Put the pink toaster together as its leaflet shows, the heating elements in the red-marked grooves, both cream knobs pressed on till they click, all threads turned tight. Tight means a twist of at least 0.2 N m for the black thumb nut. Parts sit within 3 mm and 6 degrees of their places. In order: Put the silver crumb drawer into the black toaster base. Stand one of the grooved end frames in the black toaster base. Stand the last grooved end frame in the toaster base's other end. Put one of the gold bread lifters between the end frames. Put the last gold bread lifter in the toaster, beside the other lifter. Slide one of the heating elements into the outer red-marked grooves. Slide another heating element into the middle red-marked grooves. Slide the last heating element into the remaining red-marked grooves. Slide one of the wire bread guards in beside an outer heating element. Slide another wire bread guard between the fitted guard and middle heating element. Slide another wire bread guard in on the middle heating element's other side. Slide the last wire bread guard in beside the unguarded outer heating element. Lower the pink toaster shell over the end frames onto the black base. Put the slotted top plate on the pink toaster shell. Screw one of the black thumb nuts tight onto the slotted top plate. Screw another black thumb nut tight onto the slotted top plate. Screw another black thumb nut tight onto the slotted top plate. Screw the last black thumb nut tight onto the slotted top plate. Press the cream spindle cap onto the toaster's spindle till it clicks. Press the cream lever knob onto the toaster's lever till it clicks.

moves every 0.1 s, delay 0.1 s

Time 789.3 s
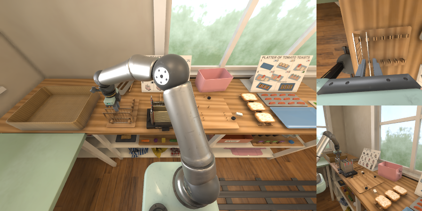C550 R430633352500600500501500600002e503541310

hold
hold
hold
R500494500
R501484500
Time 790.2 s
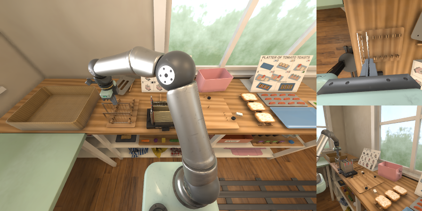C550 R433613352500600501501499600002e507535304

R531446500
R541453499499499501500
R549463498
R555471499500499501500
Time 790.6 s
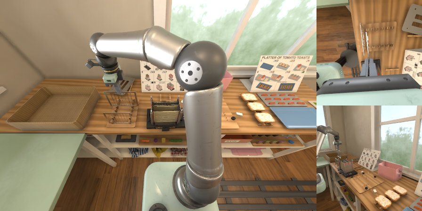C550 R450592351498600500501500600002e519526293

R559481500500499501500
R562489499500499501500
R563496499499499501500
R563501499499500501500
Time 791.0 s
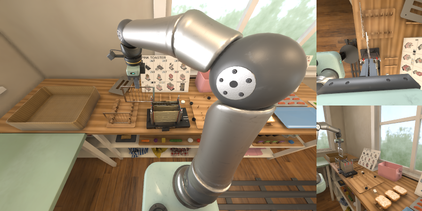C550 R476587351496600500499500600002e528520275

R561506500500500501500
R558508500500499501500
R548508499500499501500
R537508499
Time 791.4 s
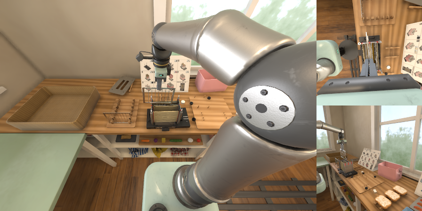C550 R501590350494600500498500600002e529518264

R525506500500500500500
R516504500
R507502500
hold
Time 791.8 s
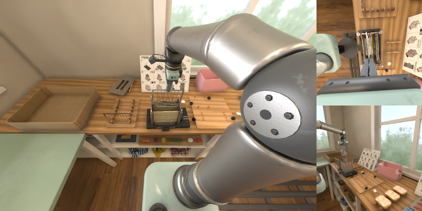C550 R509592350493600500498500600002e529518262

hold
hold
R499502499
R499504499500500501500
R500507500
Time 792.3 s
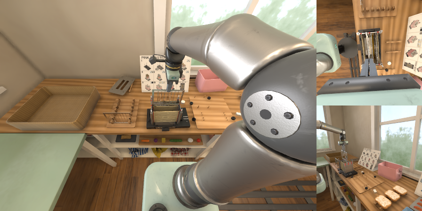C550 R509592349493600500498500600002e529518262

R501509500
R501508500
R501506500
R499507500500500498500
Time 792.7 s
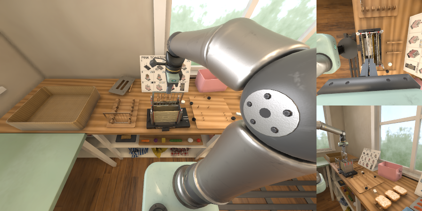C550 R509596349493600500498500600002e529518263

R497508500501500496500
R495508500501500496500
R496507500500500497500
R497505500500500498500
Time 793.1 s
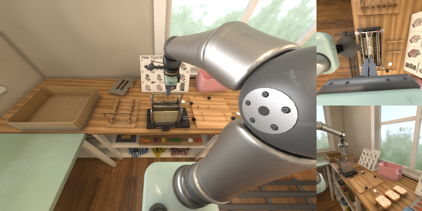C550 R508599349498600501498499600002e529518264

hold
hold
hold
R500505500
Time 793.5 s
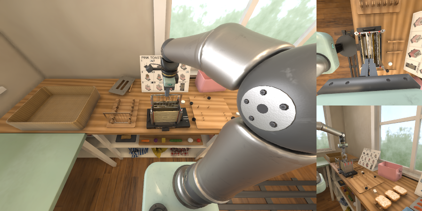C550 R507600349499600501498499600002e529518264

R500513500
R500524500
R500533500
R500537500500500499500
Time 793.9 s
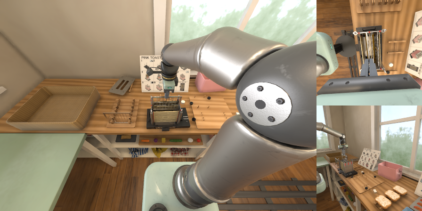C550 R507608349499600501498499600002e530518268

R500537500
R499531500
R500523500
R500515499
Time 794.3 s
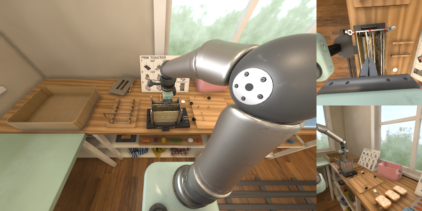C550 R507623349500600500498500600002e532520275

R500510500
hold
R500501500
hold
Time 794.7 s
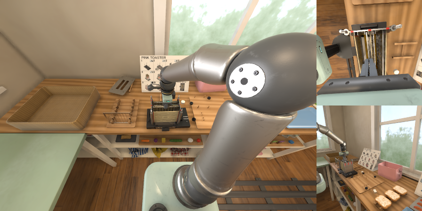C550 R507626350500600501498499600002e532520277

hold
R500501500500500500511
hold
hold
hold
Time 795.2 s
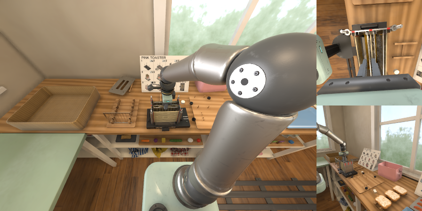C550 R507626350500600501498499600013e532520276

R500499499
R500494500
R498488500
R492483502
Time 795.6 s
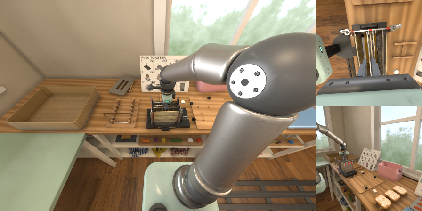C550 R507625349500600501498499600013e532520275

R482482504500500500507
R467489506
R454498507
R446503505
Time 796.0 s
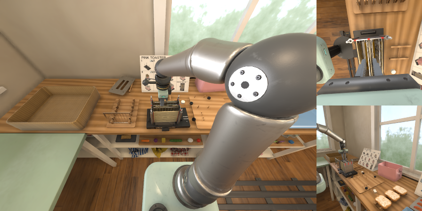C550 R496619352500600501498499600020e530521279

R442503503500501500500
R440502500
R440503496
R441503492500501500500e481513525
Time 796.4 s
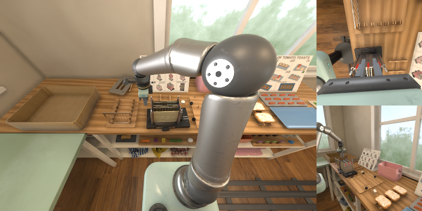C550 R470620353500600500499500600020e524525291

R441503489
R445503487
R450502485
R459502487
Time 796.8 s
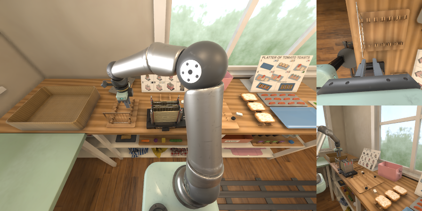C550 R445621348501600500500500600020e513531300

R468501488500501501500
R479501491
R488500495
R495500499
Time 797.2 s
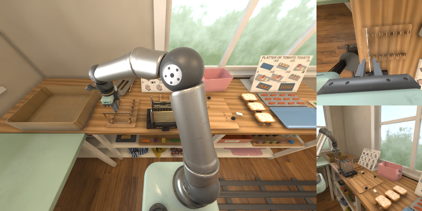C550 R433622343500600500501500600020e507534302

hold
R500500500
hold
R500501500
R499506500
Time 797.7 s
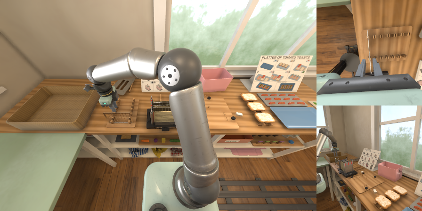C550 R432622343500600500501500600020e507534302

R498512500
R497519500
R497523500
R497518500
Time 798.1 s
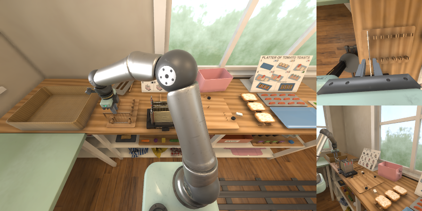C550 R431629343500600500501500600020e505536304

R499512500
R500506500
R500503500
R500502500
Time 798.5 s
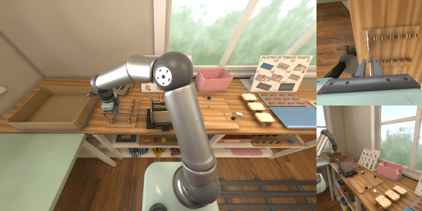C550 R430633343500600500501500600020e504537305

R500501500
hold
R500500500500501500480
hold
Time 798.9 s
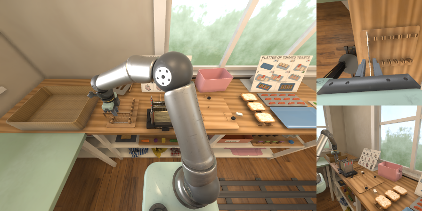C550 R430633343500600500501500600003e504537305

hold
hold
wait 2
R500494500
R500486500
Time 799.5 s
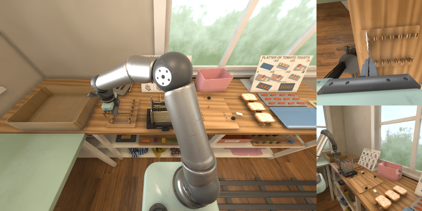C550 R430633343500600500502500600002e504537305

R500472500
R501460501
R506451502
R513446504
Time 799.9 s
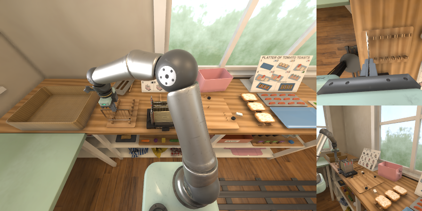C550 R431619343500600500502500600002e507533300

R523448507500499500500
R531453510
R539461512499499501500
R546468514
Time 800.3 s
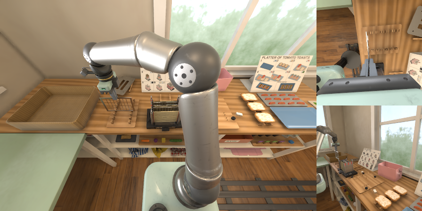C550 R442597347499600500500500600002e516526292

R552476512500500501500
R554483508500500501500
R556489503500499501500
R557495500500499501500
